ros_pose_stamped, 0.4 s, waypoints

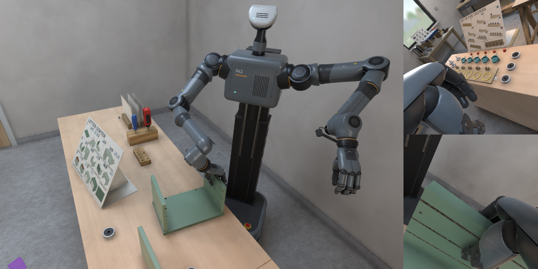R 491 -45 122, -1 0 -100, -69 73 1, 9, tips 16 37 123, 25 62 124, 6 63 125, -14 64 121. L 547 422 332, 12 3 -99, -96 -25 -12, 31, tips 17 -23 124, 26 -71 124, 6 -70 124, -15 -70 121. Base. Camera 1332 211 933, -79 -31 -53, -38 92 3
right_pose: {position: {x: 0.4912, y: -0.0450, z: 0.1216}, orientation: {x: 0.368, y: -0.930, z: -0.003, w: 0.006}}
right_gripper: {position: 0.0093}
right_thumb: {thumb_x: 0.0157, thumb_y: 0.0368, thumb_z: 0.1226}
right_index: {index_x: 0.0249, index_y: 0.0618, index_z: 0.1244}
right_middle: {middle_x: 0.0056, middle_y: 0.0632, middle_z: 0.1246}
right_ring: {ring_x: -0.0141, ring_y: 0.0642, ring_z: 0.1210}
left_pose: {position: {x: 0.5472, y: 0.4225, z: 0.3324}, orientation: {x: -0.791, y: 0.609, z: -0.039, w: 0.047}}
left_gripper: {position: 0.0305}
left_thumb: {thumb_x: 0.0172, thumb_y: -0.0234, thumb_z: 0.1239}
left_index: {index_x: 0.0257, index_y: -0.0705, index_z: 0.1243}
left_middle: {middle_x: 0.0056, middle_y: -0.0704, middle_z: 0.1244}
left_ring: {ring_x: -0.0147, ring_y: -0.0703, ring_z: 0.1211}
base: {forward: 0.0000, left: 0.0000, turn_left: 0.000}

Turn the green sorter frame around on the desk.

right_pose: {position: {x: 0.5000, y: -0.0349, z: 0.1216}, orientation: {x: 0.234, y: -0.972, z: -0.003, w: 0.007}}
right_gripper: {position: 0.0000}
right_thumb: {thumb_x: 0.0242, thumb_y: 0.0780, thumb_z: 0.0963}
right_index: {index_x: 0.0229, index_y: 0.0345, index_z: 0.1115}
right_middle: {middle_x: 0.0056, middle_y: 0.0474, middle_z: 0.1177}
right_ring: {ring_x: -0.0131, ring_y: 0.0558, ring_z: 0.1181}
left_pose: {position: {x: 0.5471, y: 0.4223, z: 0.3325}, orientation: {x: -0.791, y: 0.609, z: -0.039, w: 0.047}}
